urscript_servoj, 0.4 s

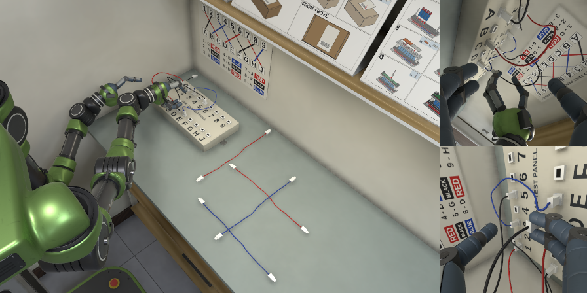R joints -52 54 35 86 53 94, 713 299 140, 79 -2 -61, -61 2 -79, 38, tips 0 -29 146, 12 27 147, -12 27 147. L joints 40 -1 106 105 -37 121, 596 419 145, 91 -33 -23, 36 43 82, 86, tips 0 52 146, 12 -51 147, -12 -51 146. Torso joints 519. Base. Camera 60 -709 1218, 42 50 -76, 76 -65 0
servoj([-0.9041, 0.9339, 0.6115, 1.4984, 0.9318, 1.6380]) # right
rq_move(177) # right
set_thumb([0.000, -0.029, 0.146]) # right
set_index([0.012, 0.027, 0.147]) # right
set_middle([-0.012, 0.027, 0.147]) # right
servoj([0.7015, -0.0161, 1.8541, 1.8247, -0.6487, 2.1202]) # left
rq_move(81) # left
set_thumb([0.000, 0.052, 0.146]) # left
set_index([0.012, -0.051, 0.147]) # left
set_middle([-0.012, -0.051, 0.146]) # left
set_torso([0.519])
set_base([0.000, 0.000, 0.0000])

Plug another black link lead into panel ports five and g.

servoj([-0.8587, 0.7745, 0.8731, 1.5771, 0.8738, 1.5104]) # right
set_middle([-0.012, 0.026, 0.147]) # right
set_middle([-0.012, -0.051, 0.147]) # left
set_base([0.000, 0.000, 0.0003])
